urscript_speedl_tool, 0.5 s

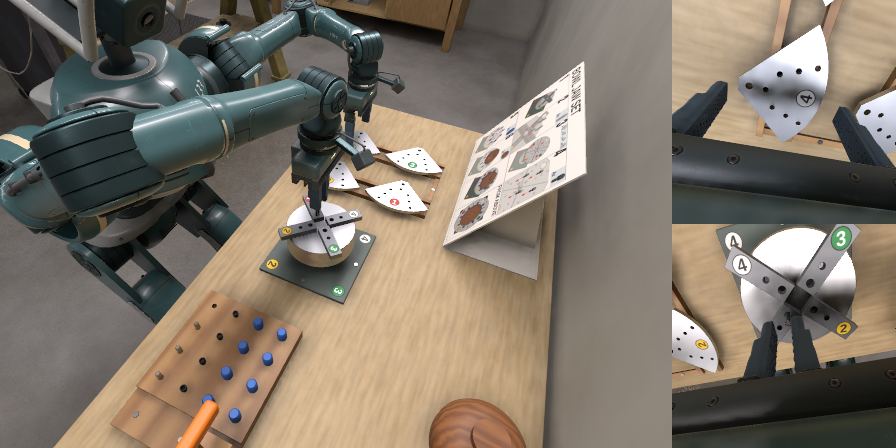R -9 484 493, 0 100 -1, -41 -1 -91, 16. L 83 559 831, 0 100 0, -40 1 -92, 110. Base. Camera 617, 4 75 67, 100 -5 0

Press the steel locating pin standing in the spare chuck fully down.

speedl(in_tool([-0.001, -0.010, 0.043, 0.00, -0.02, 0.00]), a=5) # right
rq_move(217) # right
speedl(in_tool([0.000, 0.000, 0.000, 0.00, 0.00, 0.00]), a=5) # left
rq_move(0) # left
set_base([0.000, 0.000, 0.000])
